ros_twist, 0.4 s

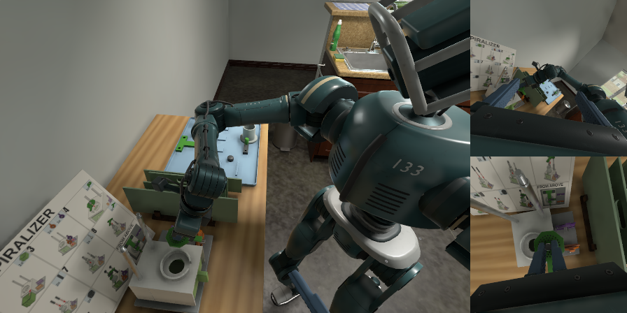R 509 -150 183, 34 -20 -92, -51 -86 0, 12. L 483 135 423, -7 -99 -10, -91 2 42, 110. Base. Camera 537 190 715, -35 -66 -66, -89 46 1

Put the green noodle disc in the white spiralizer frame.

right_twist: {linear: {x: 0.053, y: 0.081, z: -0.063}, angular: {x: 0.00, y: 0.00, z: 0.00}}
right_gripper: {position: 0.000}
left_twist: {linear: {x: 0.000, y: 0.000, z: 0.000}, angular: {x: 0.00, y: 0.00, z: 0.00}}
left_gripper: {position: 0.110}
cmd_vel: {linear: {x: 0.000, y: 0.000}, angular: {z: 0.000}}
